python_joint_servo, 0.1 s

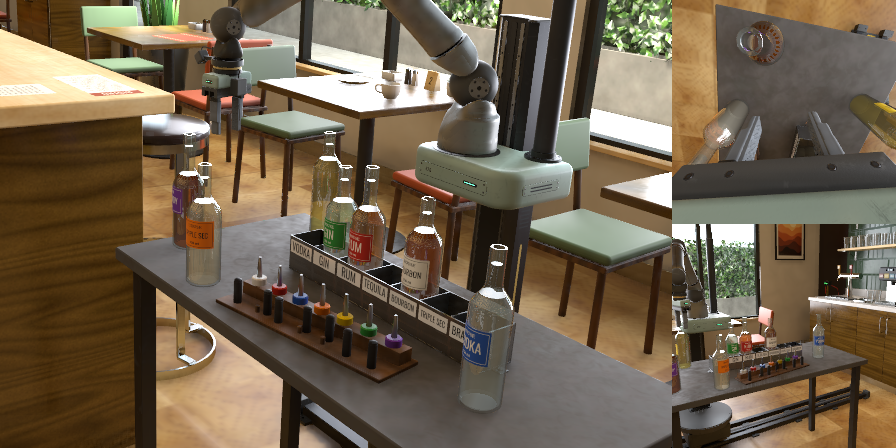R joints 33 40 18 81 -13 61 -117, 597 -213 299, 0 0 -100, -97 -26 0, 54. Torso joints 588. Base. Camera 1636 1458 749, -60 -73 -32, -78 62 6
arm.servo_j([0.572, 0.699, 0.321, 1.422, -0.231, 1.061, -2.043])
arm.gripper.move(0.054)
torso.move(0.588)
base.move(0.000, 0.000, 0.000)

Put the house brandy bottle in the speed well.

arm.servo_j([0.600, 0.786, 0.313, 1.234, -0.239, 1.157, -2.112])
